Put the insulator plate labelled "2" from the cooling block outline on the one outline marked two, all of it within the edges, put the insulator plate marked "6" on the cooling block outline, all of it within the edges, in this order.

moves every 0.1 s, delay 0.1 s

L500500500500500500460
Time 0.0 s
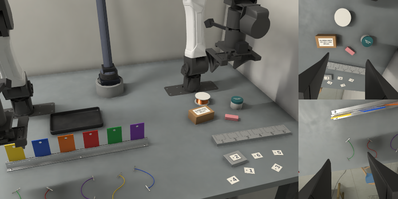C532 R424617378500600500596500527075 L562608463500600500596500528075

L499502495500499500460
L498504487500499501462
L499508477499498501500
L501511469499498500500
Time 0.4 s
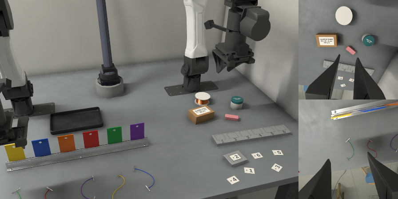C532 R424617378500600500596500527075 L561609460499600500596501529033

L502515460499497500500
L501518454
L501520451500497500500
L501520451
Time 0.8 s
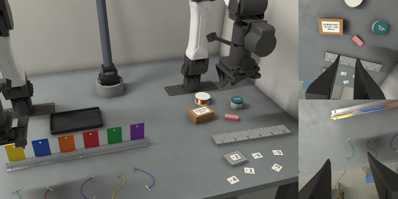C532 R424617378500600500596500527075 L562615446499600499595501531033

L500520452500497501500
L499521454
L500523452500497500500
L501525451
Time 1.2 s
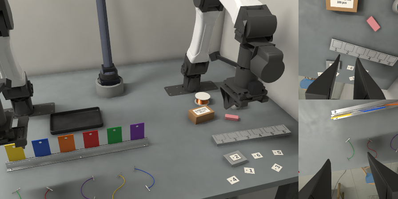C532 R424617378500600500596500527075 L563622428499600500594502534033

L501525452500497500500
L501525457
L500525464500497500500
L499524470
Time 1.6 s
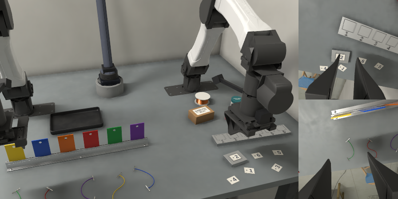C532 R424617378500600500596500527075 L563631411499600500593502537033

L498521477500497501500
L498517484
L498513491500498500500
L499509495500498500500
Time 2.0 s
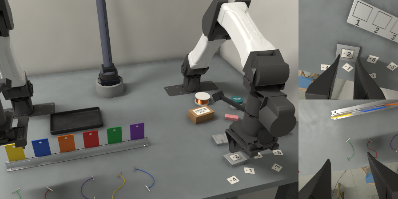C532 R424617378500600500596500527075 L563638404498600500592502539033

L499505498
L499503499
hold
hold
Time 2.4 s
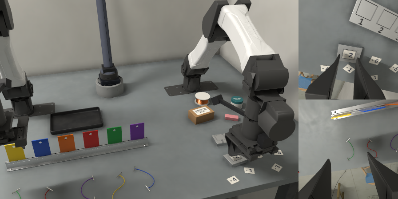C532 R424617378500600500596500527075 L563640403498600500591502541033

L501505500
L503508500500498500500
L502510500
L501510500
L500509500
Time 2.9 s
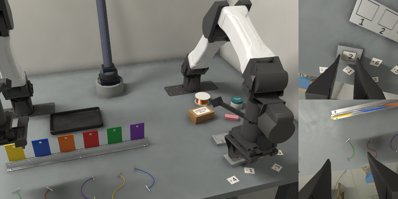C532 R424617378500600500596500527075 L563642403498600500591502542033

L500507500
hold
L500504500500499500497
hold
hold
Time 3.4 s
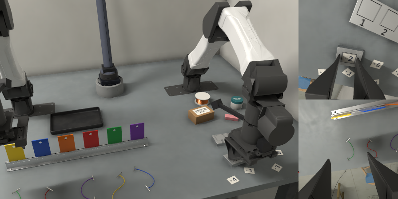C532 R424617378500600500596500527075 L563643403498600499591502541033

hold
hold
L501504500500499500497
hold
L501504500500500499497
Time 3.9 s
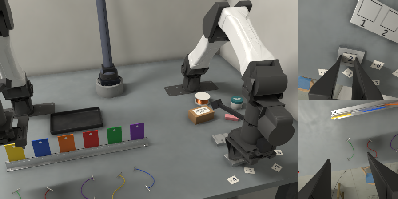C532 R424617378500600500596500527075 L563643403497600499590503543027

hold
L502504499500500499497
hold
hold
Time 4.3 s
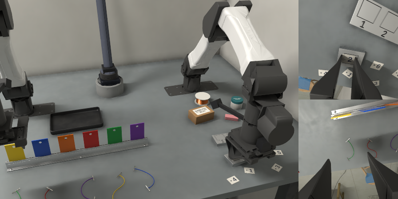C532 R424617378500600500596500527075 L563643404497600500591503542024

L502504498500499499496
L502504498500499499508
hold
hold
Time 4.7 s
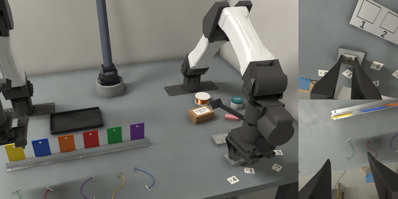C532 R424617378500600500596500527075 L563644404497600500591503542024

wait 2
L499504498500500499500
L495504498501501499500
L493504496
L492504495500500499500
L494504494
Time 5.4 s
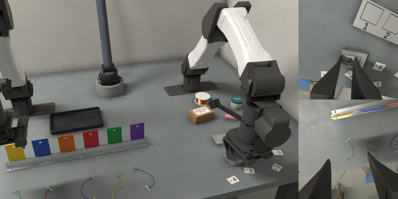C532 R424617378500600500596500527075 L560643403497600501591502541024

L495504495
hold
hold
hold
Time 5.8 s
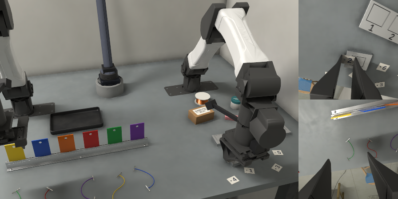C532 R424617378500600500596500527075 L559644402497600501591502541024

L500504497499499500510
L500504497499499500506
L501504497500500499500
hold
L501501497
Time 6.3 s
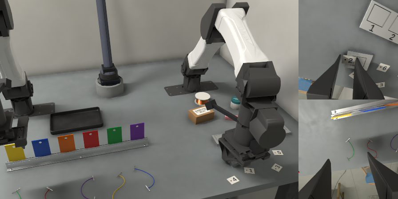C532 R424617378500600500596500527075 L558644402497600501591502541030

L502495497
L502494497498504499500
L500496498499512500500
L500498498499523500500
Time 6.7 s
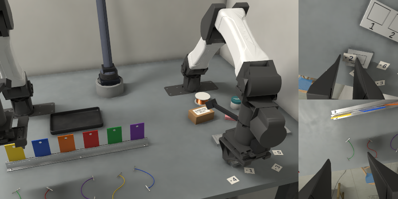C532 R424617378500600500596500527075 L559642402497600501592502540030

L498498498499534500500
L496499497499541499497
L496499496498546499500
L496499495498547500500
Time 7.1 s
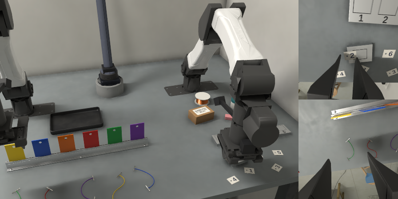C532 R424617378500600500596500527075 L558641401497600500600503503027

L495500497498548500500
L495500498498548500500
L496500500498549500500
L497500500499545500500
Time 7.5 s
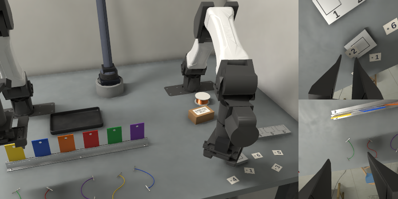C532 R424617378500600500596500527075 L556642400497600499584502445027

L498500500499537500500
L498501500499527500500
L498501500499517500500
L499500500499510500500
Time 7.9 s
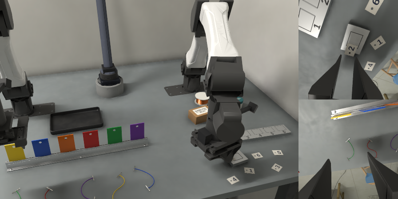C532 R424617378500600500596500527075 L555642400498600500548501412027

hold
hold
hold
L500502500500499500500
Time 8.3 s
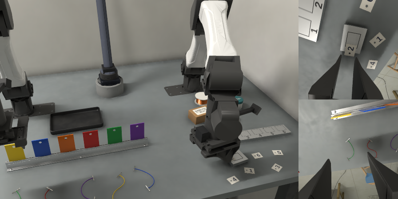C532 R424617378500600500596500527075 L555642400498600500540501408027

L501504500
L502505500500499500500
L502506499500499500500
L501506499
L501505499
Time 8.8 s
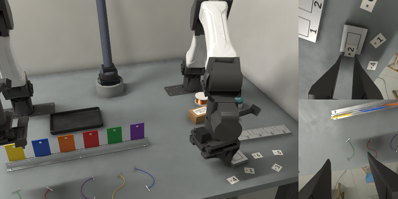C532 R424617378500600500596500527075 L556643400498600500541501409027

hold
hold
L500502500
hold
L500502500500499500497
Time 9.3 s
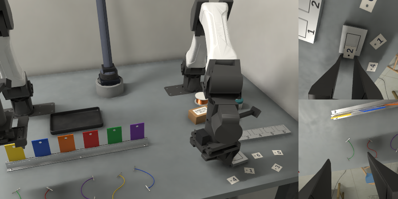C532 R424617378500600500596500527075 L556645400498600500541501409027

hold
L500502500500500500497
hold
L501501500500500500497
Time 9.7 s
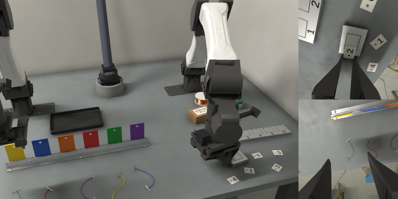C532 R424617378500600500596500527075 L556645400498600499542501409021

hold
L500501500
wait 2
L500494501
L501487503
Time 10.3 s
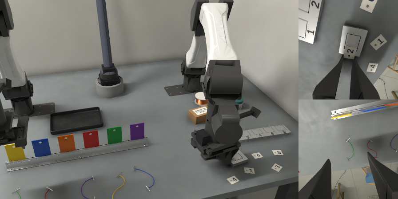C532 R424617378500600500596500527075 L556645400498600499542501409019

L502483509499502503500
L503485518497505506500
L504486530496507508500
L505488539496507508500
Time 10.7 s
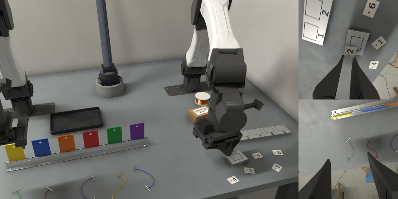C532 R424617378500600500596500527075 L557639405493600498539501408019

L506490543496506509500
L507494542496506509500
L507500534496506508500
L507505527496506508500
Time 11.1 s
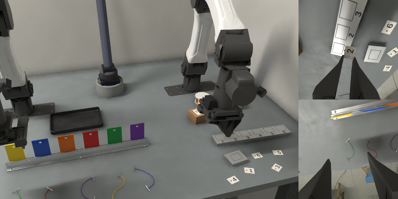C532 R424617378500600500596500527075 L559636420482598494531500405019

L507509516496506508500
L505510508497506509500
L504508502497504507500
L502506500498503505500
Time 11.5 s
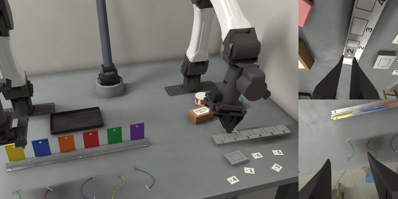C532 R424617378500600500596500527075 L562639426472596492524499403019

hold
hold
hold
L501502499
L502504499500501500500
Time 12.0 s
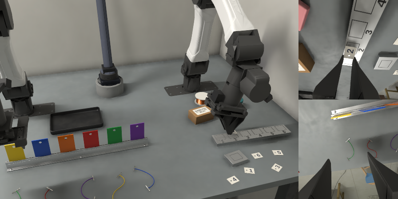C532 R424617378500600500596500527075 L562640426469595491523498403019

L501505498
L500505498
L500504498
L501504499
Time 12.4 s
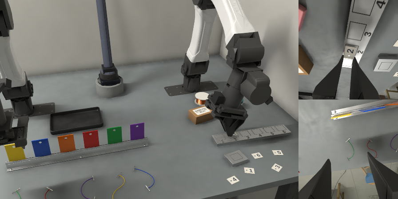C532 R424617378500600500596500527075 L563642426469595492522499403019

hold
hold
hold
L500501500499500500507
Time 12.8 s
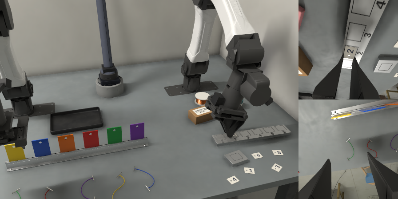C532 R424617378500600500596500527075 L563642426469595492522499403019

hold
hold
hold
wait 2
L500494500
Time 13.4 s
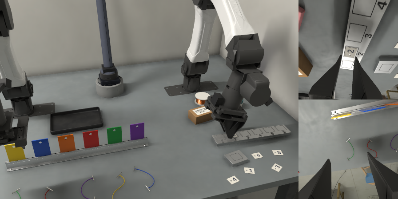C532 R424617378500600500596500527075 L563643426469595491522498403026

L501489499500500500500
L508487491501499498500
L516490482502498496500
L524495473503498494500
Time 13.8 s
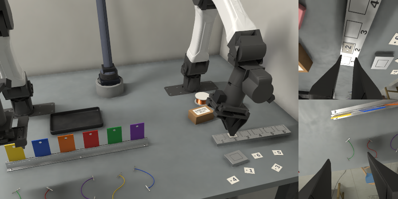C532 R424617378500600500596500527075 L564639424471595492523498403026

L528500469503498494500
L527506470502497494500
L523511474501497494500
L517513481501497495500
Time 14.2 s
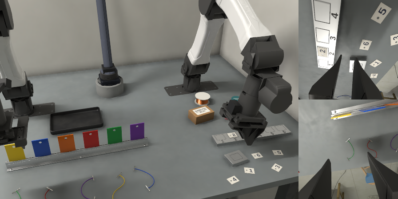C532 R424617378500600500596500527075 L574640413478597493526499403026

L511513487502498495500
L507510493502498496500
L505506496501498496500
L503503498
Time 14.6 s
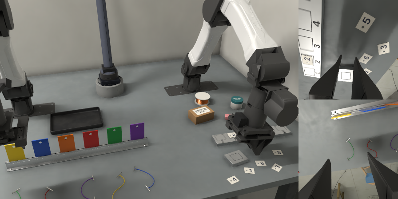C532 R424617378500600500596500527075 L578644409484599495528500404026

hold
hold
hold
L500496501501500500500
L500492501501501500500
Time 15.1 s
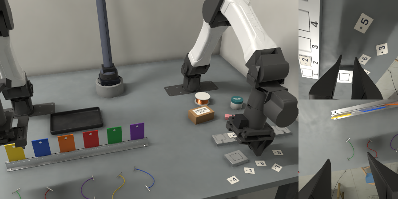C532 R424617378500600500596500527075 L578644408485599494528499404026

L502493492501506500500
L504497482500513500500
L505502480500517500500
L503506486500517500500
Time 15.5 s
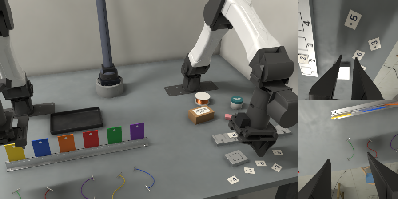C532 R424617378500600500596500527075 L579642404484599496519499402026

L501507491500513499500
L501506495499509499500
L501503497499505499500
hold
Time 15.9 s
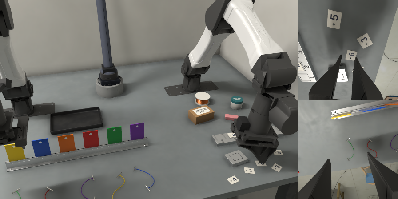C532 R424617378500600500596500527075 L579644401484599498504499400026

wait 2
L500502499
L500504497500500500500
L500505496500499500500
L500505496
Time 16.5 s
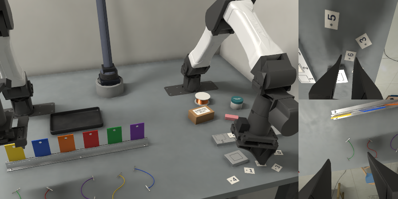C532 R424617378500600500596500527075 L579645401484599498503498400026

L500505497
L500505499
hold
L499503499500500500497
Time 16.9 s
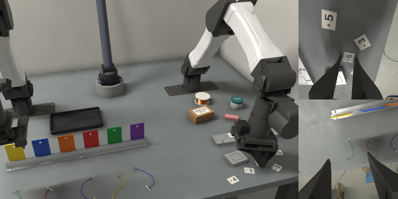C532 R424617378500600500596500527075 L579646400484599498503498400026

L499503499500500500496
L500503498
L500503498500500500497
hold
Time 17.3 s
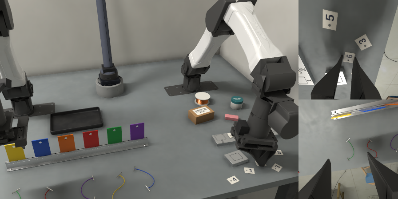C532 R424617378500600500596500527075 L579646400484599498503499400020

L500503498500500500497
L499503499
hold
L499503499500500501496
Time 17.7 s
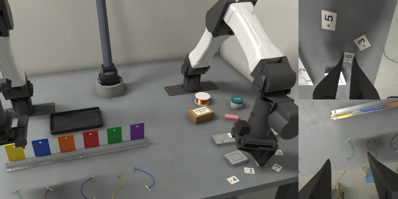C532 R424617378500600500596500527075 L579646400485599498503499400019

L499503499500500501508
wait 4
L498504497499498501500
L498505494499495502500
L499505491500490503500
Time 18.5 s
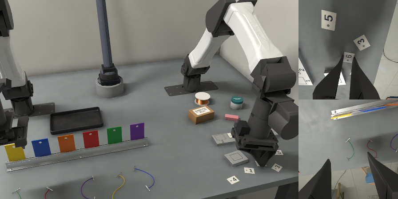C532 R424617378500600500596500527075 L580646400485599498505498400019

L500505490501487504500
L500504489501483506500
L500504487500479507500
L501505485499476507500
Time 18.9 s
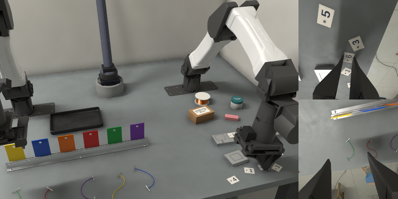C532 R424617378500600500596500527075 L581646396483598495523499403019

L502505485498474507500
L502505488498474507500
L503505489498473506500
L505506489498472504497
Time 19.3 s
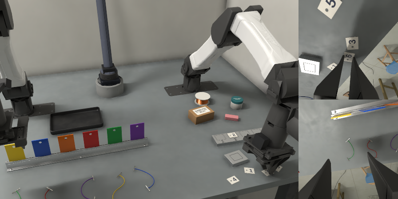C532 R424617378500600500596500527075 L582646392479597487553500415017

L508506488498472502500
L509506488498472500497
L509506489497479499500
hold
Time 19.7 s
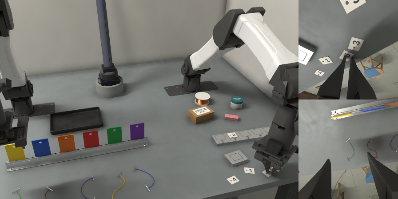C532 R424617378500600500596500527075 L584645390482596480580503440011

hold
hold
L500500500500500500500
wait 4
L501495501
L500490502501501500500
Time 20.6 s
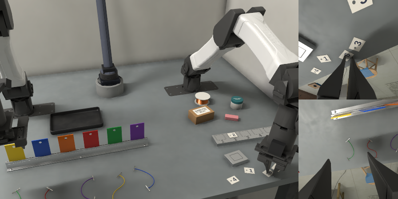C532 R424617378500600500596500527075 L584645390482596479583503444011

L499490503501507499500
L499494504500514497517
L499499505500517497500
L499501504500518497500
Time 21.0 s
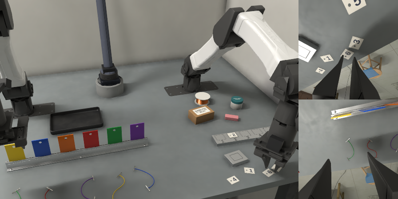C532 R424617378500600500596500527075 L583643391482597482577502436028

L499503503501517497500
L500504502501517497500
L500504501501513498500
L500504501501509499500
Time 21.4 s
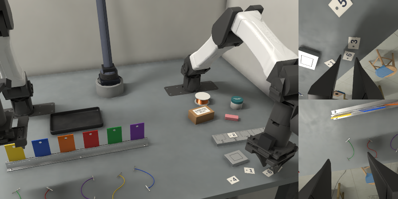C532 R424617378500600500596500527075 L583644392481597486561500421028

L500503501501505499500
L500501501
hold
hold
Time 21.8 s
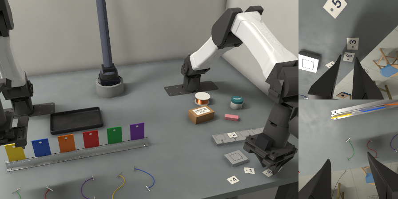C532 R424617378500600500596500527075 L583644392481597488557500418028

L500501498500500500500
L499502496500499500500
L499503495
L499504497
L499505499
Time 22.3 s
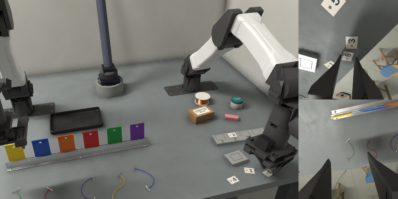C532 R424617378500600500596500527075 L582645391481597487557500418028

L499505500
hold
L500503501500499500500
L500503501500499500497
